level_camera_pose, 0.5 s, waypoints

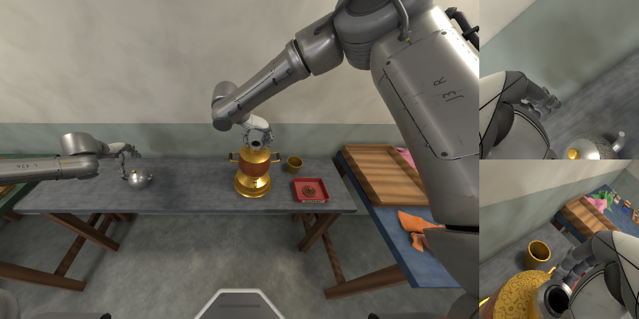R 64 431 503, 0 100 0, 98 0 22, 46, tips 14 20 134, 26 81 135, 7 83 136, -11 77 132. L -480 553 501, 0 100 0, -3 0 -100, 104, tips 9 10 133, 25 -111 135, 7 -113 135, -12 -113 132. Base. Head 0 46. Camera 684, 0 72 69, 100 0 0
R516608376500600500598500522046t500500500i500500500m500500500r500500500 L380638375500600500497500400104t500500500i500500500m500500500r500500500 B500500500 E500500

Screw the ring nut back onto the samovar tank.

R516608376501600500597499525048t500499500i500501500m500501500r500502500 Lt500499500i500499500
